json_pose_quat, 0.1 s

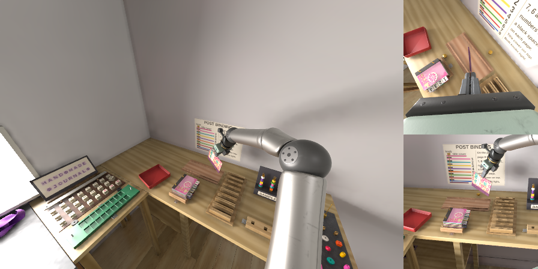R 702 -43 237, 48 23 -85, 41 -91 -1, 1. Base. Camera 23 139 735, 88 -11 -46, -12 -99 0
{"arm": {"position": [0.702, -0.043, 0.237], "rotation": [0.063, -0.940, -0.199, -0.269], "gripper": 0.001}, "base": [0.000, 0.000, 0.000]}

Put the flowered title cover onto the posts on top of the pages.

{"arm": {"position": [0.688, -0.008, 0.234], "rotation": [0.047, -0.947, -0.132, -0.289]}}
